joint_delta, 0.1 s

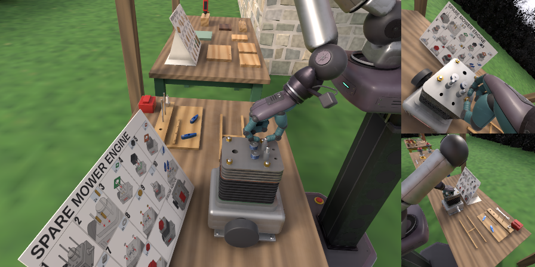R joints 8 57 61 127 64 -64 -56, 395 241 215, 0 0 -100, 100 7 0, 5, tips 18 32 106, 19 61 108, 6 44 66, -10 40 59, -21 40 53. Torso joints 784. Base. Camera 532 787 628, 3 -81 -59, -100 -6 3

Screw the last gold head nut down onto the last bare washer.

R533491496518449564442501t500500500i500500500m500500506r500499504l500500502 B500500500
